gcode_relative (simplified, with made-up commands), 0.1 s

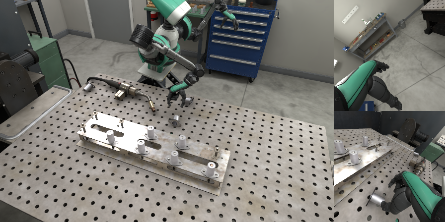R 293 -438 115, 8 -29 -96, -97 -23 -1, 33, tips 16 14 124, 15 80 126, 6 44 74, -9 41 66, -21 39 59. L 368 469 230, 0 0 -100, -100 0 0, 96, tips 15 12 123, 21 -106 124, 4 -106 125, -13 -107 122, -28 -104 102. Base. Camera 644 -1380 916, -30 70 -64, 92 39 0

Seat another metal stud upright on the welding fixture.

T1 G91 G1 X0.5 Y-1.1 Z-10.9 A0.0 B0.0 C0.0 S32.2
